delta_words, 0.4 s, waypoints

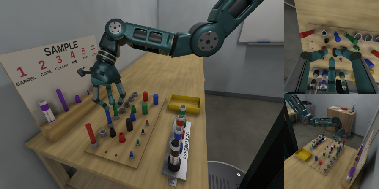R -130 271 413, 0 100 0, 69 0 72, 24, tips 0 -20 153, 17 10 153, -17 10 152. Base. Camera 406, -3 50 87, 100 6 0

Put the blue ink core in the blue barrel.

R left 32 down 4 away 26 open 1t500500500i500500500m500500500 B499500499
